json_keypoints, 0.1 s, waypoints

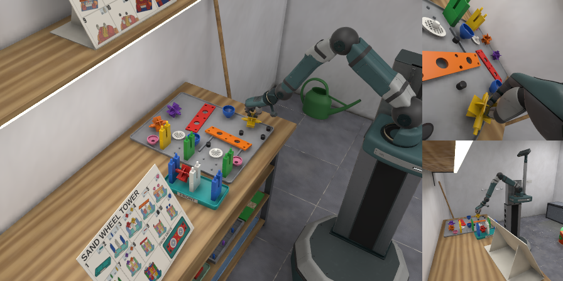R 42 -618 69, -19 -14 -97, 21 -97 10, 0, tips 14 36 124, 17 49 124, 6 44 70. Base. Camera 1517 78 1332, -64 -39 -66, -55 84 3
{"arm": {"points": [64.6, -601.2, 186.1, 40.0, -608.5, 68.4, 44.2, -627.9, 70.5], "thumb": [14.4, 35.5, 123.6], "index": [17.3, 48.6, 123.6], "middle": [6.2, 43.7, 69.6]}, "base": [0.0, 0.0, 0.000]}

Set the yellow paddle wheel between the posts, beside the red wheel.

{"arm": {"points": [100.7, -611.5, 222.7, 76.3, -618.7, 105.0, 80.3, -638.2, 107.0], "thumb": [16.9, 45.6, 120.5], "index": [18.6, 41.2, 120.3], "middle": [6.2, 43.7, 65.7]}, "base": [0.3, 0.0, -0.001]}
